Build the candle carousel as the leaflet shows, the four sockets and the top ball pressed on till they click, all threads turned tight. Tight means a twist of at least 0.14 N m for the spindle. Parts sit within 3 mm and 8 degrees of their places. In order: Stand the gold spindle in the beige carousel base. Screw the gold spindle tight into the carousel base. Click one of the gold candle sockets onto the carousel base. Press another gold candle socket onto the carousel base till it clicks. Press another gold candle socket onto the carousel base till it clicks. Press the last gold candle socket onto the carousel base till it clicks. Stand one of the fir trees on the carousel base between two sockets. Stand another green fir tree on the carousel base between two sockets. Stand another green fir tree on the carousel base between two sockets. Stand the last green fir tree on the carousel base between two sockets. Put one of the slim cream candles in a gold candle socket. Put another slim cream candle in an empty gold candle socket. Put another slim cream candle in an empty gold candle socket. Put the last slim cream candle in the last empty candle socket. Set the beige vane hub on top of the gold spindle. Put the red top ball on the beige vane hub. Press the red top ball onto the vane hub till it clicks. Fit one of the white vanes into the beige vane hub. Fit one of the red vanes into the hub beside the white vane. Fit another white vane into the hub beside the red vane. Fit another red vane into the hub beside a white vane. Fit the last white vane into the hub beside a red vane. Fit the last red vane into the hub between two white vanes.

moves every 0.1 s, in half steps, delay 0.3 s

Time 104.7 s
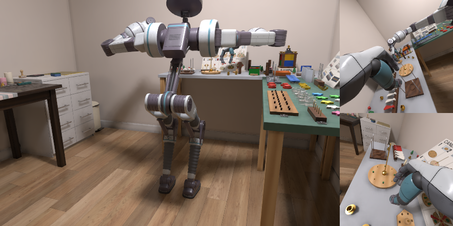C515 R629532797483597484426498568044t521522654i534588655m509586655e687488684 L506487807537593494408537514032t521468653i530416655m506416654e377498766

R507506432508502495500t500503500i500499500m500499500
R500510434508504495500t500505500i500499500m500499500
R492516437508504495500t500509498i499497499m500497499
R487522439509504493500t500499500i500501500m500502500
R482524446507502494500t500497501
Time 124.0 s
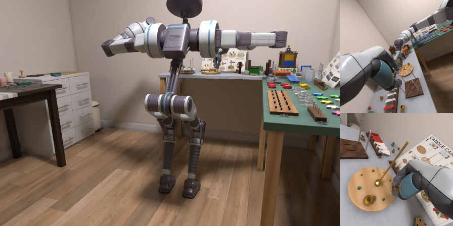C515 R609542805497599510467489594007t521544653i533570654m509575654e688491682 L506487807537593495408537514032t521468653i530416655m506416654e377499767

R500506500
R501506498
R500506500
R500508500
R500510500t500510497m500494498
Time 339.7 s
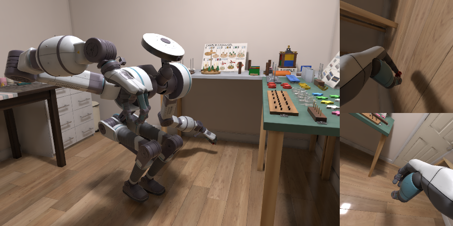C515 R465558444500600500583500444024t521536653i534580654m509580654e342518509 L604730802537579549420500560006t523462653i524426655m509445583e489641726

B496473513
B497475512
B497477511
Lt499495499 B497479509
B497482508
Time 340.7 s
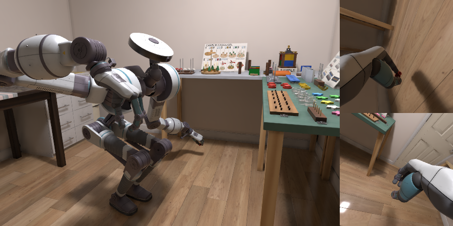C515 R462558430500600500587500450024t521536653i534580654m509580654e334518483 L572730797533579552415500553006t522462653i524426655m509445583e462641711

B500497502
hold
hold
hold
hold
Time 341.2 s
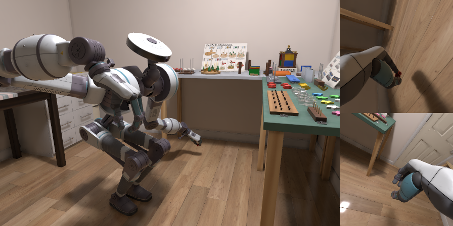C515 R462558427500600500587500451024t521536653i534580654m509580654e333518479 L568730796532579553415500552006t522462653i524426655m509445583e458641709

R500498500 L500496500
R500490500e500482504 L500490500e499496497
R500480500e500468506 L500480500e499488497
R499468502e500460506 L500472500e496480499
R497460501e499460504 L500462500e493472502
R497450501e499456502 L500452500e489466502
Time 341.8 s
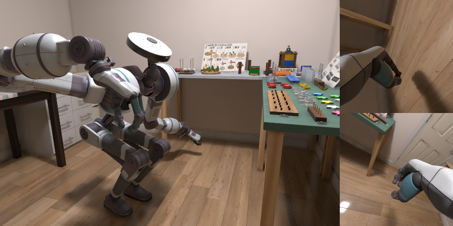C515 R462557427500600500587500451024t521536653i534580654m509580654e333517479 L568728796532579553415500552006t522462653i524426655m509445583e458641709

R499444502e498454499 L503444499e487460506
R499446502e498454499 L503448499e490460505
R500452500e496456499 L501454498t501495499e494460504
R500456500e497456497 L500456500e495460502
R500454500e495456496 L500456500499500497500e494458504
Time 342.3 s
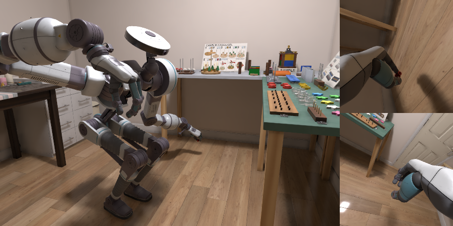C515 R462545428500600500587500451024t521536653i534580654m509580654e333506480 L568717796532579553415500552006t522462653i524426655m509445583e456634709

R498456499498500499500e494456498 L503458499e496458505
R500454500e494456498 L503456499e496458505
R500458500e495456496 L502456501e497458503
R500456500e496456494 L500454500e496456505
R500454500e496454494 L500454500e496454505
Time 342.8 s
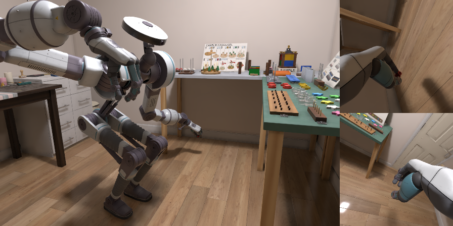C515 R461533428500600499587499451024t521536653i534580654m509580654e332494479 L568705795533579552415501552006t522462653i524426655m509445583e454623710

R500454500e496452494 L500456500e497456503
R500454500e498454495 L500456500e497456503
R500454500e498456495 L500456500e496456505
R500458500e498458495 L500456500e496456505
R500460500e498458495 L500458500e496456505
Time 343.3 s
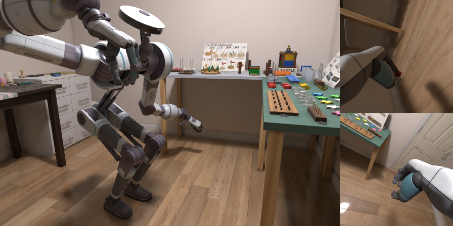C515 R461521428500600499587499451024t521536653i534580654m509580654e331482477 L568694795533579552415501552006t522462653i524426655m509445583e453612711

R503458499e498458495 L500458500e496456505
R503458499e498458495 L500458500e496456505
R500460500e498460495 L498460499e497458503
R500458500e498458495 L500456500e496456505
R500456500e500458496 L500456500e495454507
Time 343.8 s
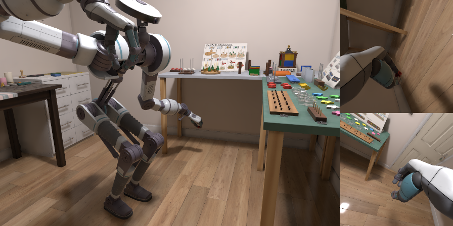C515 R462510428500600499587499451024t521536653i534580654m509580654e331471476 L568682795533579552415501552006t522462653i524426655m509445583e452601713

R503460499e500458496 L500458500e495456507
R503462499e500460496 L497460501501500503500e496458505
R501466498e500460496 L497462501e499458504
R501472498502500501500e499462497 L499468502e501460503
R500482500e501472498 L497480501e500472504
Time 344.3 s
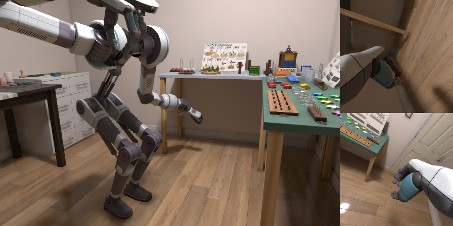C515 R462499428500600499587499451024t521536653i534580654m509580654e331461474 L568672795533579552415501552006t522462653i524426655m509445583e451589714

Re500486500
R502498501 L497498501
hold
R500498500
hold
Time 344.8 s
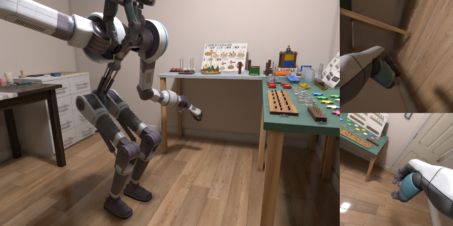C515 R462495428500600500587500451024t521536653i534580654m509580654e331453473 L568666796532579553415500552006t522462653i524426655m509445583e451581715

hold
L507498492498502499500
L517496483496502499500
L534492468494504498500
L548488454493506497500
L562484438491508495500
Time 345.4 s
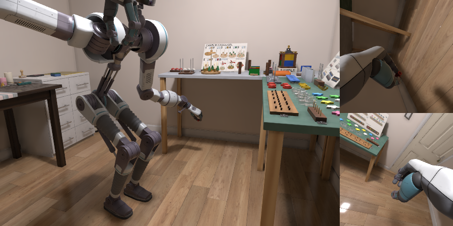C515 R462494428500600500587500451024t521536653i534580654m509580654e331453473 L568666795533579552415501553006t522462653i524426655m509445583e451581715

L571480426488510493500
L574478417488510493500
L573476416487510495500t501495499
L570474413487510495500
L568472412485512494500t501494498i500505498
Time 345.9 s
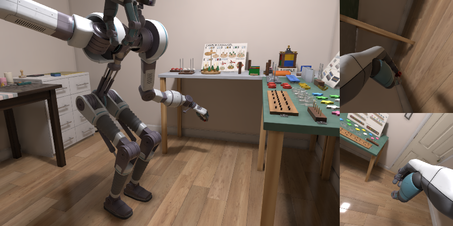C515 R462494428500600500587500451024t521536653i534580654m509580654e331453473 L583662780539581543419508558006t522462653i524426655m509445583e454583713

L564474411485512494500t501495499
L562472410485512494500t501494498i500506498m500499499
L558470409487512495500t501496499i501504499
L555468407487512495500
L553466407487512495500t501494499i501505499
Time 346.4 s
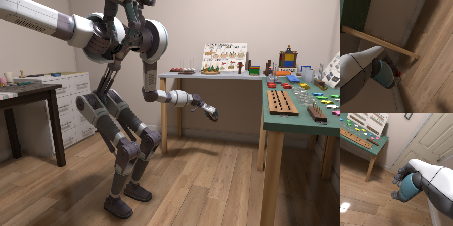C515 R462494428500600500587500451024t521536653i534580654m509580654e331453473 L600656757546584530425519563006t523462653i524426655m509445583e460585712

L552464404484512496500t500496499
L547464405486512497500t500495499
L543464403486512497500t500494498i500507498
L540462402486512497500t500494499i500506499m500500498
L536460400485514499500i501507498
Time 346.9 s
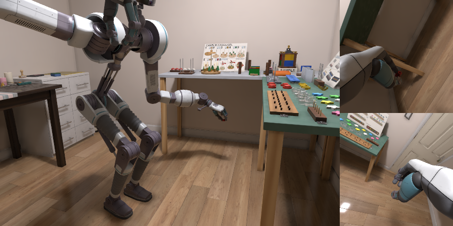C515 R462494428500600500587500451024t521536653i534580654m509580654e331453473 L614647732551585515432529568006t523461653i524425655m509444582e466588709

L532460401485514499500t501492498
L530458400485514499500t501493498m500500499e526512482
L526458399485514499500t501492498i501507498
L524456398485514499500t500493498i501507498m500500499
L519456400487514499500t500495499i500505499
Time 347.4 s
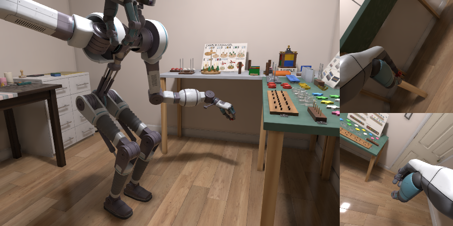C515 R462494428500600500587500451024t521536653i534580654m509580654e331453473 L624637706553585500440538571006t523461653i524426655m509444580e472589707

L515454399487514499500t500494498i501506498
L511452397487516501500i501506498
L509452398487516501500i501507498
L504452399487516501500t501492498i501507498
L500452399487516501500t501493498i501506498
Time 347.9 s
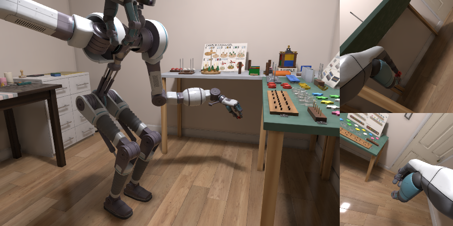C515 R462494428500600500587500451024t521536653i534580654m509580654e331453473 L629625679553584484449546573006t522461653i524426655m509444579e477591703

L495450400487516501500t501492499i501507498
L491448400489516502500t501491498i501508498
L487448401488516504500t501490498i502510498e522506483
L482448401488516504500i502510497
L478450402488518504500
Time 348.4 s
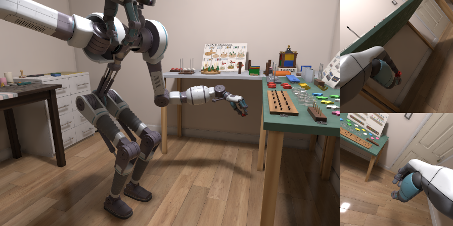C515 R462494428500600500587500451024t521536653i534580654m509580654e331453473 L629613653548582469458553574006t522461653i524426655m509444579e483592701

L474448405490518505500t501491498i501509497
L470448405490518505500t501490497i501510497
L467446406490518505500
L461448410490518505500e520506482
L456448413491518507500e520506482
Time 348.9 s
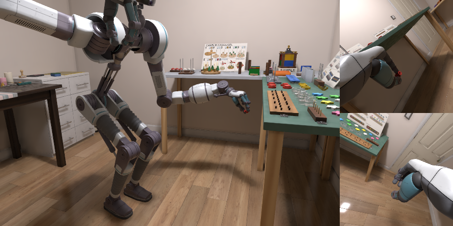C515 R462494428500600500587500451024t521536653i534580654m509580654e331453473 L623600627540580455467558575005t522461653i524426655m509444579e488593697

L452448413491520507500
L449446414492520505500
L443450418492520505500
L438448421493520508500
L435450424495520509500e519504484
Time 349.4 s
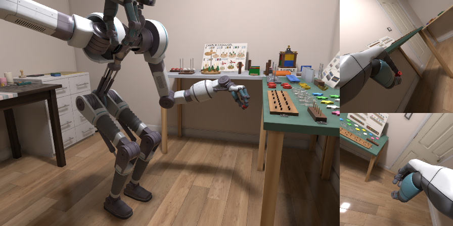C515 R462494428500600500587500451024t521536653i534580654m509580654e331453473 L611586603528578444476562575005t522461653i524426655m509444579e494594694

L432450425495520509500
L432448427495520509500
L433446429495522507500
L437442429495522507500
L441438426498522506500e553498469
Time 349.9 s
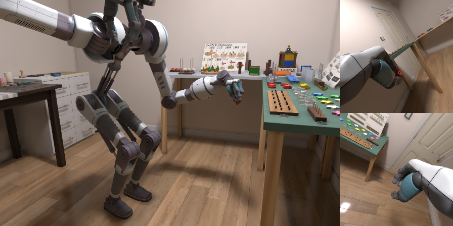C515 R462494428500600500587500451024t521536653i534580654m509580654e331453473 L594573583513577437484564575005t522461653i524426655m509444579e499595691

L450432423500522504500e569492460
L457428422502522505500e584486453
L467420423506522502500e599476448
L475416424509520499500
L481408426511518498500
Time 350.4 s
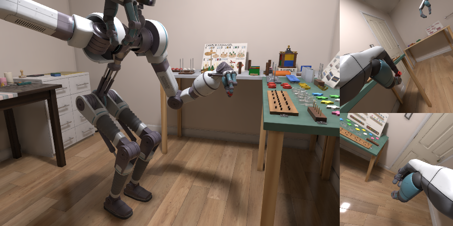C515 R462494428500600500587500451024t521536653i534580654m509580654e331453473 L578557564497577436496564577005t522461653i524426655m509444579e511594684

L484406430516516498500
L486402441521512495500e627428424
L491400451524506492500e616426409
L499402468530498490500e607416417
L507406481530492490500e602402434
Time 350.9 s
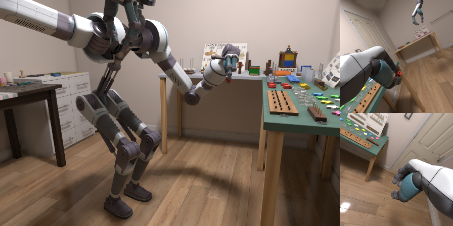C515 R462494428499600500587500451024t521536653i534580654m509580654e331453473 L571535546488583446509555583005t522461653i524426655m509444579e540583669

L519410501530484490500e593394458
L530414516527476491500
L540416530525470490500
L543420538521466491500t500492498i501507498
L547422546515464493500t500495499i501505499e548402525
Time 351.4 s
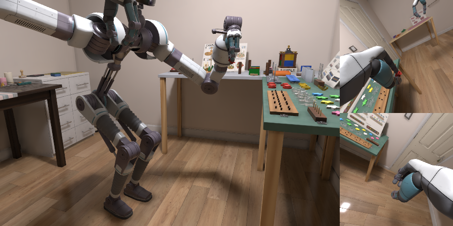C515 R462494427500600500587500451024t521536653i534580654m509580654e331453473 L574512542498595469506531595005t522461653i524426655m509444579e567560651

L548424553511462494500t500494498i501507498e544388559
L549426562508460495500t500496499i501505499e536384580
L548426565504460495500m500500502e523390586
L543434561501464498500t500495499e511414571
L536444557499468497500m500500502e501424569
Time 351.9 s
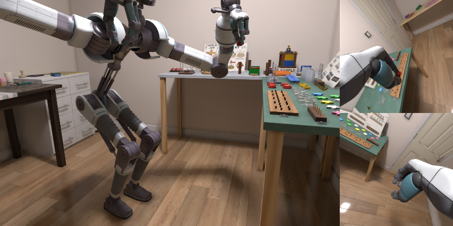C515 R462495427500600500587500451024t521536653i534580654m509580654e331453473 L586492553511598486477516596006t522461653i524426655m509444579e582534656

L526458544498476499500i500504498m500500502e498444555
L518470532496482499500e496464537
L509486516498490499500
L504494506
hold
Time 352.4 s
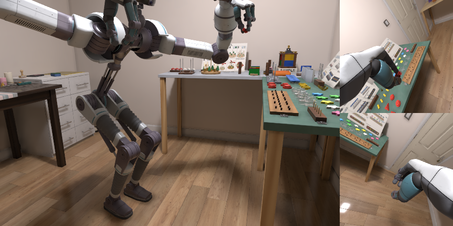C515 R462494428500600500587500451024t521536653i534580654m509580654e331453473 L595478568516598490452517586006t522462653i524426655m509445582e585511674

hold
hold
Le497486518
Le493464534
L500498500t501495499e490452548
Lt501494499i501506499e488448549
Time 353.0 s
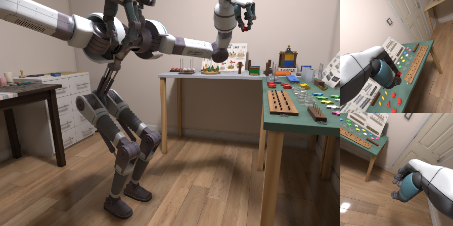C515 R462494428500600500587500451024t521536653i534580654m509580654e331453473 L596476569516598490449517584006t522461653i524425655m509444582e584509676

Lt501493498i501507498m500500499e487448546
Lt501492498i501508498m500500498e485450544
Lt501491498i501509498m500500497e485456544
Lt501490497i501510497e485458539
Le485458533
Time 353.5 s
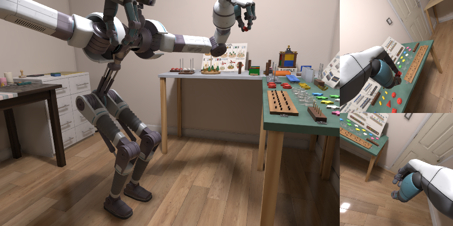C515 R462494428500600500587500451024t521536653i534580654m509580654e331453473 L596476569517598490449517584006t522461653i524425655m509445582e582498686

Le484456530
Lt501491498i501508498
Lt501492498i501507498m500500499
Lt501493498i501506498
Lt501496499i501504499m500500501
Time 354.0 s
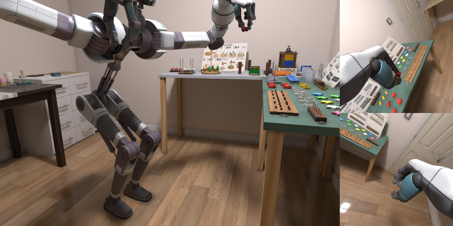C515 R462494428500600500587500451024t521536653i534580654m509580654e331453473 L596477569517598490449517584005t522461653i524426655m509444579e579487695

Lm500500502
Lm500500503
B501500501
B502500505
B504500512
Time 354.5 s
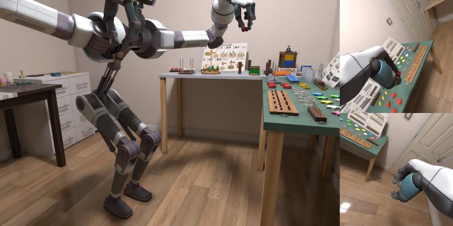C515 R462494428500600500587500451024t521536653i534580654m509580654e331452473 L596476569516598490449517584006t522461653i524425655m509445580e578486695

B507500519
B510501525
B513501531
B515501537
B517501543
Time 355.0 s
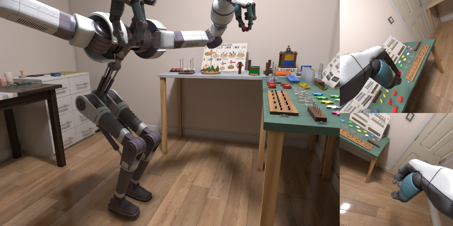C515 R469494428500600500589500454024t521536653i534580654m509580654e336452470 L598476573517598490447517583006t522461653i524425655m509445582e577486699

B519502548
B521502554
B523502559
B525502564
B527503568
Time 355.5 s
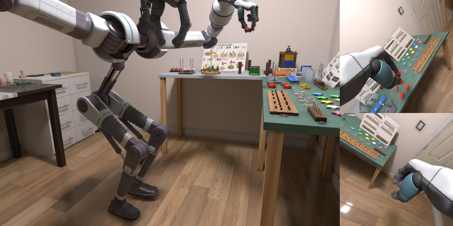C515 R500494432500600500594500466024t521536653i534580654m509580654e363452456 L609476594518598493436517575006t522461653i524425655m509444582e571486716

B529503572
B531503576
B532503580
B532504583
B533504585
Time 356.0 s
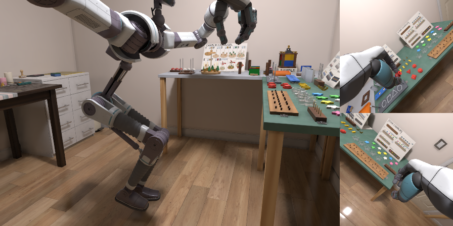C515 R551494450500600500599500489024t521536653i534580654m509580654e413452441 L620476632519598497421517558006t522461653i524425655m509444582e555486742

B534504587
B535504588
B536504590
B536504590
B536504591
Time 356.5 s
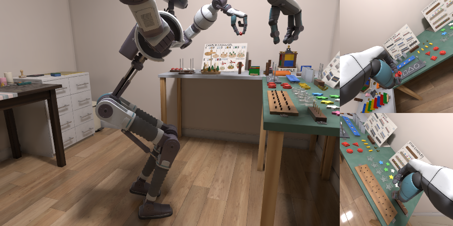C515 R608494488500600500598500519024t521536653i534580654m509580654e478452439 L620476683519598503407517532006t522461653i524425655m509444582e526486769

B536504590
B535504590
B535505589
B534505588
B534504585
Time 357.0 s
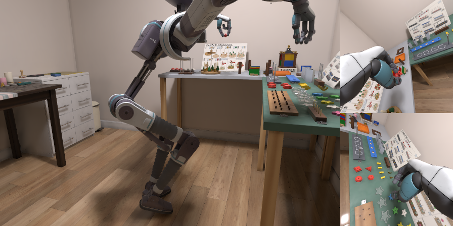C515 R655494547500600500587501549024t521536653i534580654m509580654e547452459 L605476735517598509402517501006t522461653i524425655m509444582e488486787

B533503582
B531503579
B530503577
B529503573
B527503569
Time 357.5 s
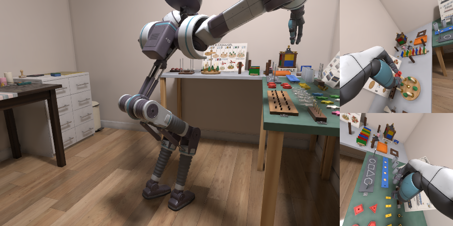C515 R679494615500600499568501573024t521536653i534580654m509580654e604452498 L575476779514598513406517471006t522461653i524425655m509444582e447486792

B525503564
B523502559
B522501554
B519501549
B517501543
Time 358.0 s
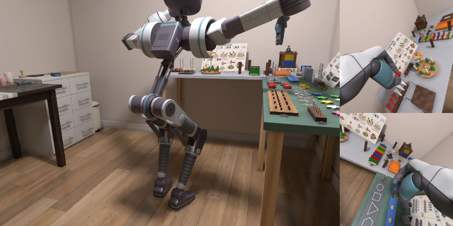C515 R683495674500600499547501588024t521536653i534580654m509580654e640452542 L540477806510598516416517448006t522461653i524425655m509444582e414486786

B515501537
B513501531
B510501525
B507501519
B505500512
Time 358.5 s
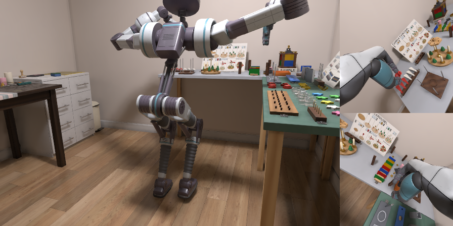C515 R678494713500600499532501595024t521536653i534580654m509580654e657452575 L515477819507598518426517435006t522461653i524425655m509444582e393486778

B502500506
hold
hold
hold
hold
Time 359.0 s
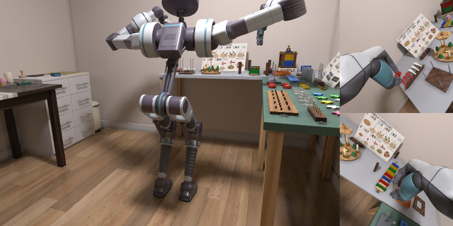C515 R674494727500600500526500596024t521536653i534580654m509580654e662452588 L505477822506598518430517431006t522461653i524425655m509444582e386486775

hold
L506510511501500503500
L515522523502500505500
L525536535505500508500
L532546546506500511500
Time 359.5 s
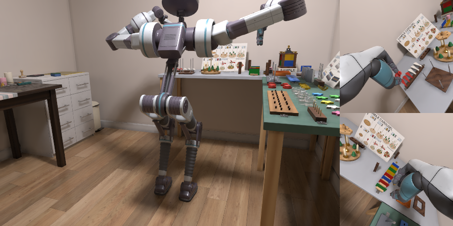C515 R674494726500600500526500596024t521536653i534580654m509580654e661452588 L505476822506598518430517431006t522461653i524425655m509444582e386486775

L538558557508502514500i500506498m500501501
L543564566510502514500t501495499i501507498
L546570569511500515500t501494499i501508498m500500499e547520533
L546570569513500516500t501492498m500499497e550516532
L546570569513502518500t501491498i501509498e552518531
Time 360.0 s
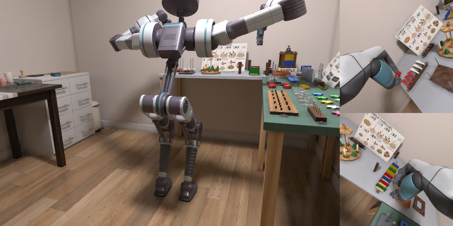C515 R674494726500600500526500596024t521536653i534580654m509580654e661452588 L511486832498597522429514432006t522461653i524425655m509445582e393489780

L546570569511502517500t501490497i502510497e556520532
L546570571511502515500m500500499e557522530
L546572571513500516500t501489497i502511496e558524528
L548568572513500516500i501510497e561520525
L546570569513502518500e564520524
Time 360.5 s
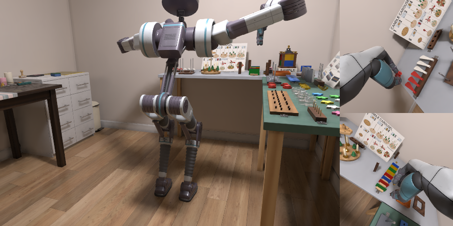C515 R674494726500600500526500596024t521536653i534580654m509580654e661452588 L522503850485594530426510433006t523461653i524426655m509444579e407494789

L546570569513502518500e564524522
L546574571511502515500e564522522
L546572569511502515500
L541568565511502515500
L537562555510502512500
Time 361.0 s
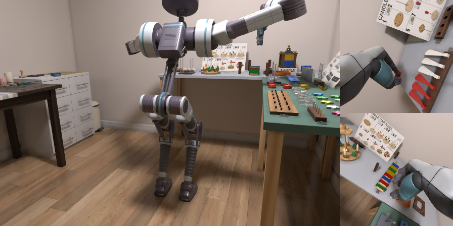C515 R674494726500600500526500596024t521536653i534580654m509580654e661452588 L533521869471588539425504434005t522461653i524426655m509444579e423499796

L529556543509502510500
L520550531
L512546520505500504500e517516500
L505542510e507512498
L501536503t500490498
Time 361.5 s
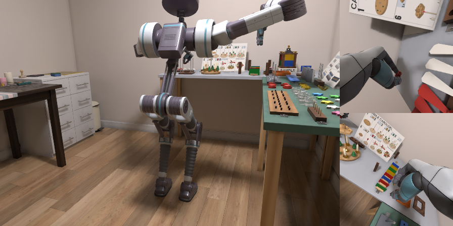C515 R674494726500600500526500596024t521536653i534580654m509580654e661453588 L543537884461581545424500435005t522461653i524426655m509444579e439505800

L500532500t500494499i501507498
L500528500t500495499i501505498m500500501
L500522500i501505499m500500502
L500514500m500501503
L500506500
